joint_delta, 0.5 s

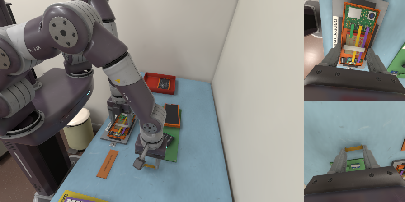R joints -2 34 23 92 8 31 -91, 476 -161 30, 2 8 -100, -100 7 -1, 43. L joints -35 19 27 114 -1 19 -59, 320 11 42, 0 0 -100, 100 -8 0, 69. Torso joints 653. Base. Camera 494 -506 540, -7 82 -57, 99 13 7

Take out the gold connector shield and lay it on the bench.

R498508505498503489499490 L500508504497500491500500 B500500500
